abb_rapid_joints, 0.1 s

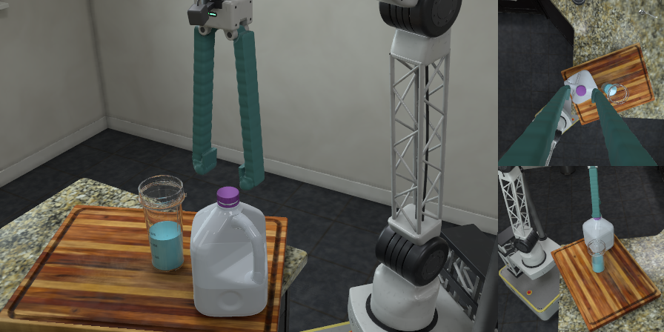R joints -21 6 69 0 105 159, 620 208 343, 0 0 -100, 66 -75 0, 75. Torso joints 164. Camera 812 1073 849, -23 -84 -49, -96 26 -1
MoveAbsJ [-20.5,5.6,69.3,-0.3,105.2,159.4], vmax, fine, tool0;
g_MoveTo 75.0;
Set_torso [164.1];

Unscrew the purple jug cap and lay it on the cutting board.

MoveAbsJ [-20.3,5.5,69.6,0.2,104.9,162.7], vmax, fine, tool0;
